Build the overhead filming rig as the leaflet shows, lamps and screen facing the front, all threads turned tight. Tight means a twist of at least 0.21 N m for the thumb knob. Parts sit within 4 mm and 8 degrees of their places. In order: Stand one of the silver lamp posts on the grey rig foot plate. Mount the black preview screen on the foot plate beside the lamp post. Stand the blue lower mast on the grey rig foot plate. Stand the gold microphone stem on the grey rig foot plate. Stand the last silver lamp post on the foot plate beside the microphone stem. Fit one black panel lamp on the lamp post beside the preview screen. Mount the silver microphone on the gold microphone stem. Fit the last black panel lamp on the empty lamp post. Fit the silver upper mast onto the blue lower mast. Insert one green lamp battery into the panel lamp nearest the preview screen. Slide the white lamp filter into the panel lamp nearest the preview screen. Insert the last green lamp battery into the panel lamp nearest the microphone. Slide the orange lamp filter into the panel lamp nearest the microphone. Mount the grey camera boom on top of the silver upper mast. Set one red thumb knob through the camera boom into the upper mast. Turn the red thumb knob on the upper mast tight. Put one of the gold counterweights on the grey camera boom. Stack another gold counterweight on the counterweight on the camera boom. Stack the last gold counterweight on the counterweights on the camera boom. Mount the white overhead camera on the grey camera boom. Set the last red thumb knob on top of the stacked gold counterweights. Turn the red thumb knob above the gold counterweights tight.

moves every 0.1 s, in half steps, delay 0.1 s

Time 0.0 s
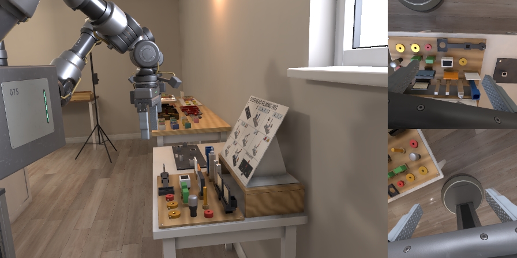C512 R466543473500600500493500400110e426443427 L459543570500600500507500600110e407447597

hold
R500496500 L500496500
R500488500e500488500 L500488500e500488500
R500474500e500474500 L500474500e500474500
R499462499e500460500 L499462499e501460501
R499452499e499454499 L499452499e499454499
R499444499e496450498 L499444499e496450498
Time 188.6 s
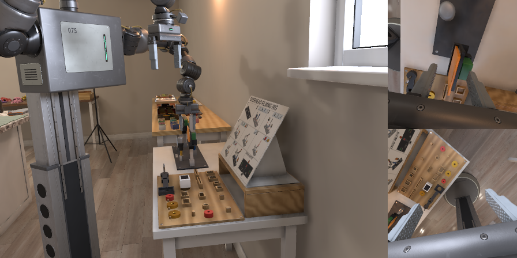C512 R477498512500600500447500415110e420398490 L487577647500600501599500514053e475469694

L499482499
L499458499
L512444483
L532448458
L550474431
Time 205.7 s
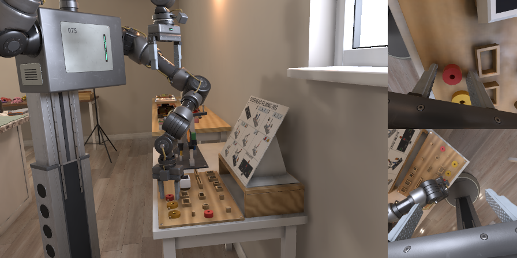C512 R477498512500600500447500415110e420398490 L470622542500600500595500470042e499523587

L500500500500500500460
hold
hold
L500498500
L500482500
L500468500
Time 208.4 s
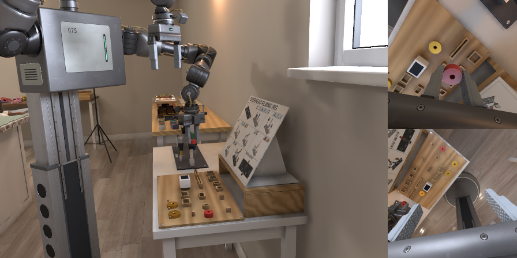C512 R477498512500600500447500415110e420398490 L494579602500600500578500562030e508487656

L509464585500458500500
L506464585501458501500
L504464585500458500500
L499464586500458500500
L496466586500458500500
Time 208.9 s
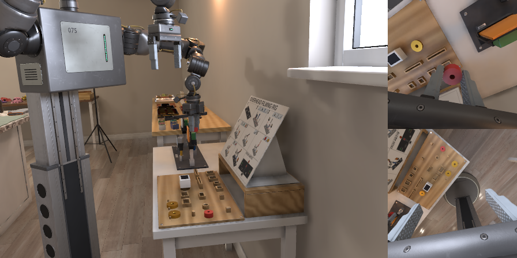C512 R477498512500600500447500415110e420398490 L495570623500600499552501586030e494477678

L495466588501458501500
L495468588501458501500
L495470590501458499500
L496470595501458499500
L495472596500458500500e402472554
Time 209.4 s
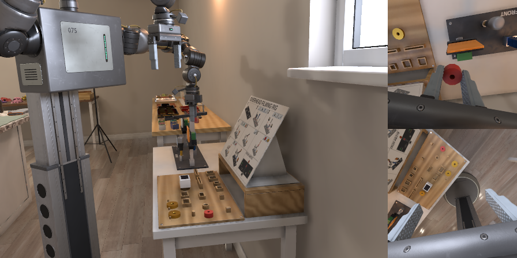C512 R477498512500600500447500415110e420398490 L494562644500600500518500598030e473468695

L495472599500458500500e401474547
L495474602500458500500e403478540
L493476606500458500500e406478532
L493482612500458500500e415478523
L493486617501458501500e420480521
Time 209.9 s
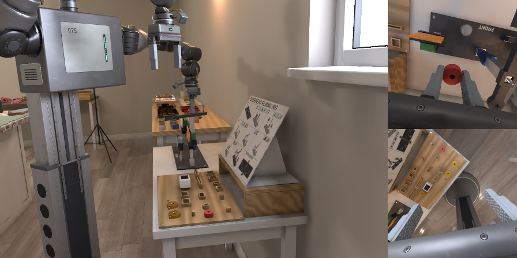C512 R477499512500600500447500415110e420399490 L492557670500600499482501598030e449462704

L496490617503460500500e436484514
L494498610503466500500e450492509
L494506589501476499500
L496514562500488500500
L499512531
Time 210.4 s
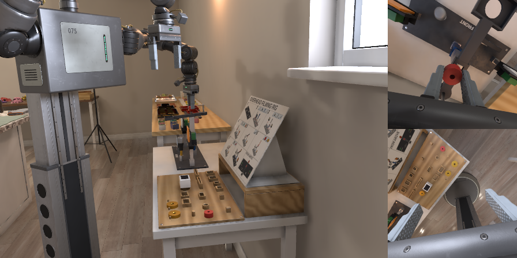C512 R477498512500600500447500415110e420398490 L491557694500600499459501591030e438460706

hold
hold
hold
hold
L499502499501498499500
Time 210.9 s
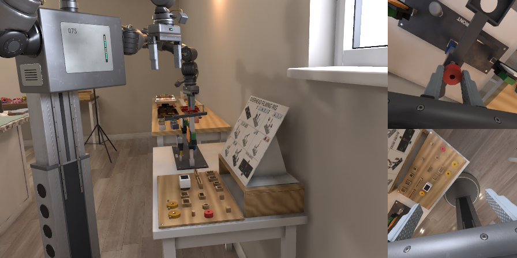C512 R477498512500600500447500415110e420398490 L491557695500600500459500591030e438460706

L497506497
L499508496501500499500
L499510499
L500512500
L500512500
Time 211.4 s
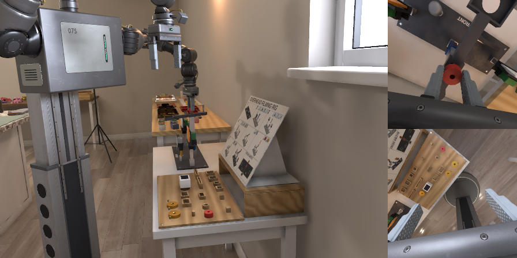C512 R477498512500600500447500415110e420398490 L491560695501600501459500591030e438461706

L500512500
L499512499
L499512499
hold
L500500500
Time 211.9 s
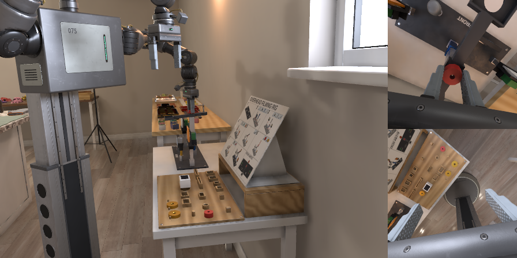C512 R477498512500600500447500415110e420398490 L491562694501600501459500591030e439461706

L500500500
hold
hold
hold
hold
L500500500500530500500
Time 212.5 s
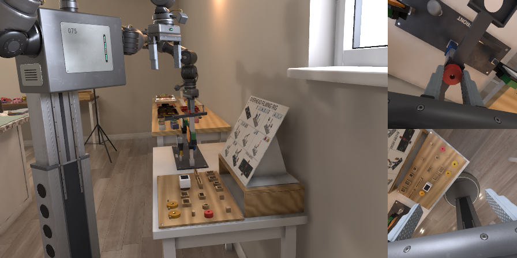C512 R477498512500600500447500415110e420398490 L491562694501600501459500591030e439461706

L500500500500564500500
L500500500500594500500
L499500499500608500500e506488497
L499500499500616500500
L499500499501620501500
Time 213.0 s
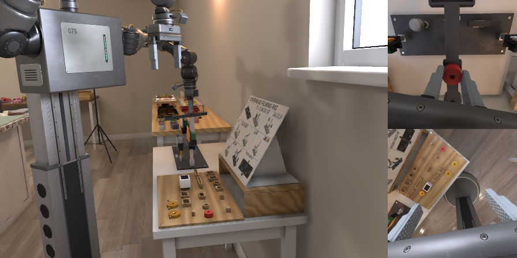C512 R477498512500600500447500415110e420399490 L491562695501600500530500595030e441458705

L500500500501620501500e509482497
L500500500501620501500
L500500500500618500500
L497500500501618501500e510484496
L497500500501618501500
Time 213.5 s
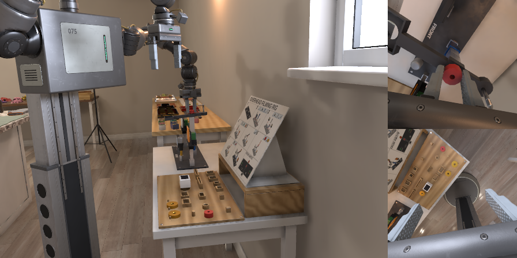C512 R477498512500600500447500415110e420398490 L491562695500600500596500526030e443454704

L500500500501618501500
L500500500501618501500e509490497
L500500500501618501500
L499500501501620501500
L499500501501618501500
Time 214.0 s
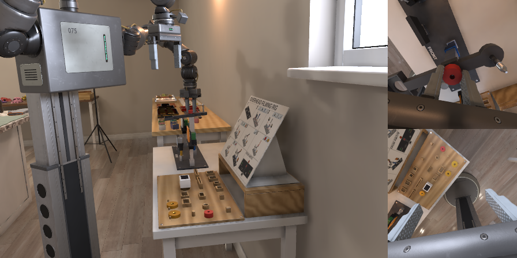C512 R477498512500600500447500415110e420398490 L491562695500600500575500434030e446451703

L499500501501620501500e511486495
L497500500503618500500
L499500501503618500500
L499500501501618501500e511488495
L500500503501618501500
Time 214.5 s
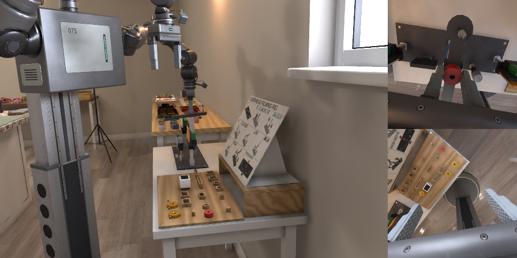C512 R477498512500600500447500415110e420398490 L490562695500600501485501401030e449447702

L499500501501620501500
L499500501503620500500
L500500500503620500500e509490495
L500500500501618501500
L500500500500612500500
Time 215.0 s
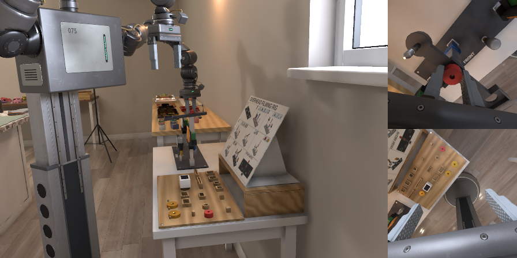C512 R477498512500600500447500415110e420398490 L490562695500600502409501458030e451444701

L500500500500576500500
hold
hold
hold
L499500501500482500510
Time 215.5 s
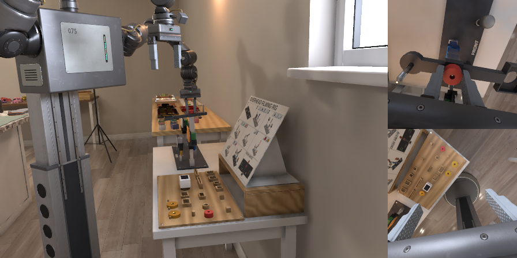C512 R477498512500600500447500415110e420398490 L490562695501600501400501490030e452443700

L499500501499462499500
L500500500499428499500e487510507
L500500500499402499500
L499500499499386499500
L497500500499384499500e487512507
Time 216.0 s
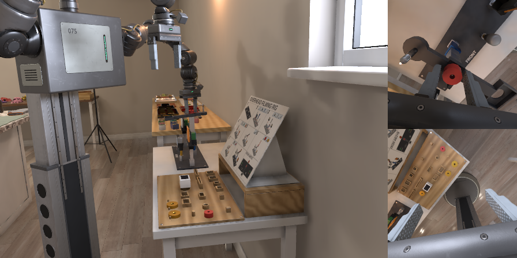C512 R477498512500600500447500415110e420398490 L490562695501600501424501435040e450445701

L501500499499384499500
L501498499499384499500
L500500500500382500500e490514507
L497500500500384500500
L500500500500382497500
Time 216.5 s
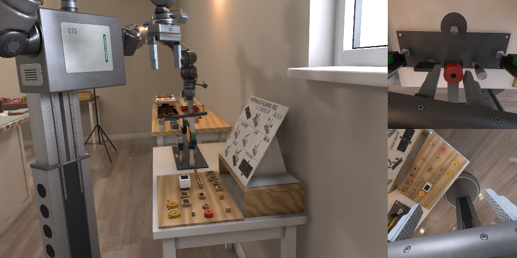C512 R477498512500600500447500415110e420398490 L490562695501600501512501401040e447448703

L500500500500382497500e489514505
L500498500500384497500
L499500499499384499500
L499500499499382499500e493516504
L500500500499382499500
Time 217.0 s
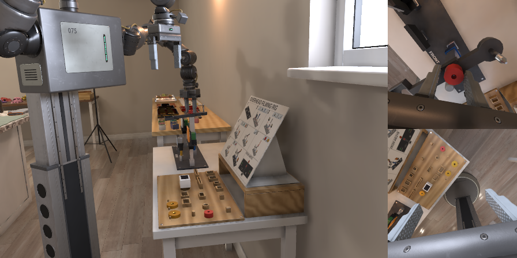C512 R477498512500600500447500415110e420398490 L490562695501600502589500455040e445451704

L501498499499382499500
L500498500499384499500e489516505
L500500500499384499500
L499500501499384499500
L497500500500384500500e494516503
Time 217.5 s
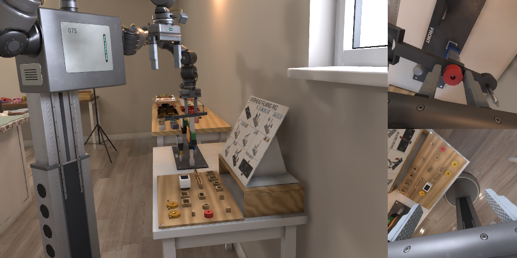C512 R477498512500600500447500415110e420398490 L490562695501600502587499549040e443455705

L499500499499382499500
L501500499499382499500
L500498500499384499500e490516504
L500498500499382499500
L499500499499384499500
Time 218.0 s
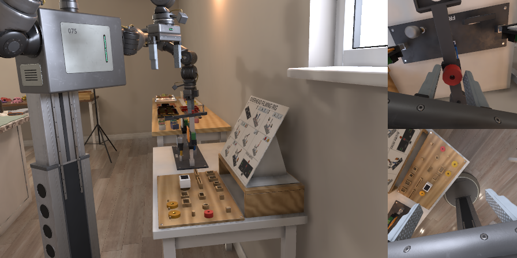C512 R477498512500600500447500415110e420398490 L490562695501600501507499600040e440459706

L499500499499384499500e491516503
L500500500499390499500
L500500500500426500500
L500500500500468500500
hold
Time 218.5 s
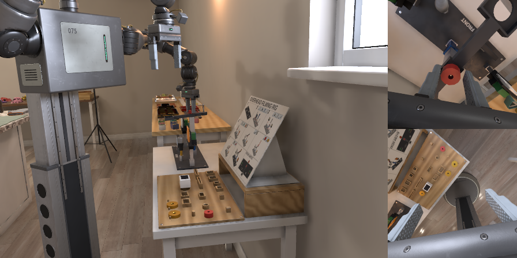C512 R477498512500600500447500415110e420398490 L490562695500600501440499580040e439462706

hold
L499498499500518500489
L499498499500540500500
L499500499501572501500e504494499
L500500500501598501500
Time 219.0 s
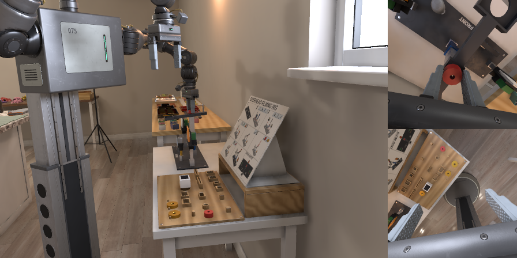C512 R477498512500600500447500415110e420398490 L490562695501600501461499592031e440461706

L500500500501614501496
L500500500501618501496e509484497
L500500500501618501500
L499500501501616501500
L499500501501618501500e510484496
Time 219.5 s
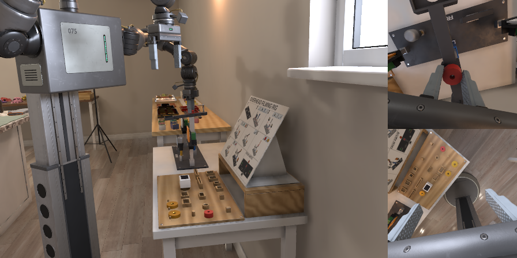C512 R477498512500600500447500415110e420398490 L491562695501600501553499585031e442457705

L499500499501618501500
L499500499501618501500e510488496
L500500500501618501500
L499500501501616501500
L499500501501616501500e510488496
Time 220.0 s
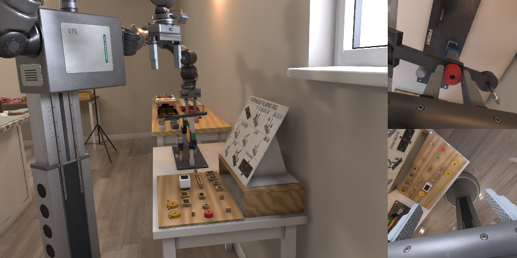C512 R477498512500600500447500415110e420398490 L491562695501600501600499503031e444453704

L499500499501616501500
L499500499501618501500
L499500499500618503500e510488496
L499500499500618503500
L500500500501618501500
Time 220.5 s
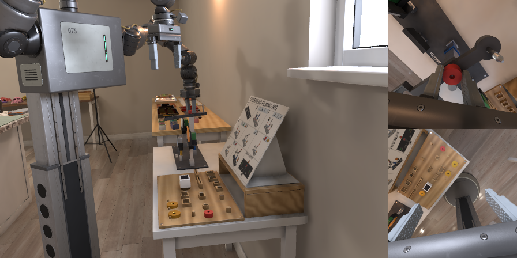C512 R477498512500600500447500415110e420398490 L491562695501600501558500419031e446450703

L499500501501618501500
L499500501501616501500e511490495
L499502501501618501500
L500502500501616501500
L499502501501616501500e511488495
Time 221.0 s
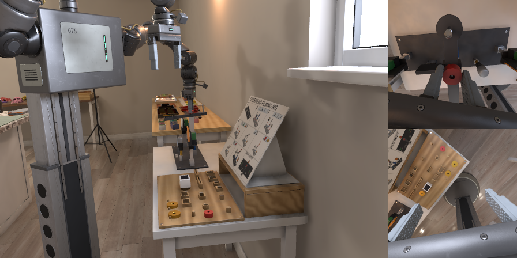C512 R477498512500600500447500415110e420398490 L490562695501600500464500407031e449447702

L499502501501616501500
L500502500501618501500
L500502500501618501500
L500502500501610501500e511492495
L499502501500574500500
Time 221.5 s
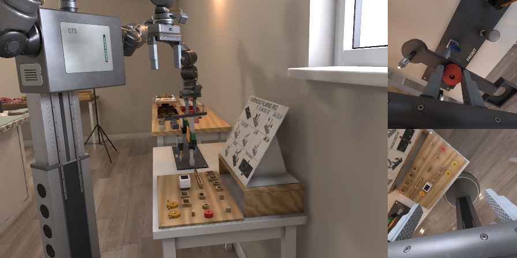C512 R477498512500600500447500415110e420398490 L490562695500600501403500477031e452444700

L500502500500532500500
hold
hold
L500502500500500500500
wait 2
L499502501500482500510
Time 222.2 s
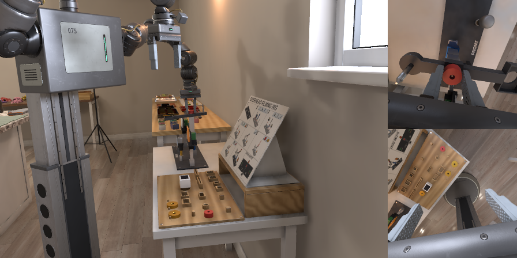C512 R477498512500600500447500415110e420398490 L490562695500600501400501491031e452443700

L499500501500460500509
L500502500500426500500
L501500499499400499500e491512505
L500500500499384499500
L499498501500380500500e481514509
